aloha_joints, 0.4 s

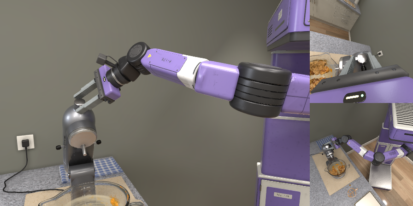R joints 50 96 81 68 122 54 81, 424 -842 493, 8 -84 -54, -50 -50 70, 47. Torso joints 615. Camera 1066 -340 629, -92 -35 -17, -35 94 0
[0.866, 1.680, 1.416, 1.185, 2.136, 0.940, 1.413, 0.43, 0.615]

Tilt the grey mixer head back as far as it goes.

[0.864, 1.669, 1.411, 1.188, 2.153, 0.916, 1.396, 0.60, 0.615]
